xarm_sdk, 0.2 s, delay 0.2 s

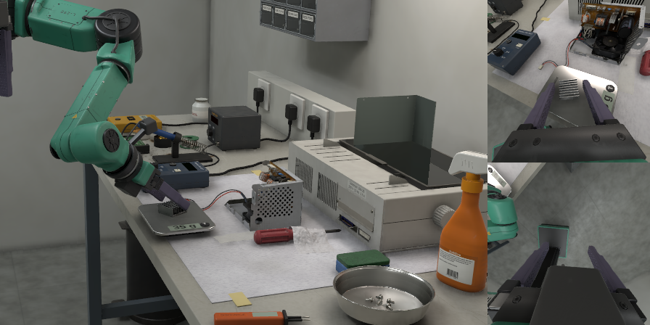R 370 -182 1105, 0 0 -100, 0 -100 0, 80. L 474 184 849, 21 74 -64, 96 -29 -1, 56. Camera 1148 -1000 1327, -39 88 -28, 91 41 3
right.set_servo_cartesian([370.4, -182.2, 1105.4, -179.8, 0.1, 0.0])
right.set_gripper_position(850)
left.set_servo_cartesian([474.2, 183.9, 848.6, -178.8, -50.3, 72.3])
left.set_gripper_position(596)

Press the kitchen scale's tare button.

right.set_servo_cartesian([370.1, -181.7, 1105.6, -179.8, 0.0, 0.0])
left.set_servo_cartesian([484.1, 183.6, 867.4, -177.7, -35.7, 68.1])
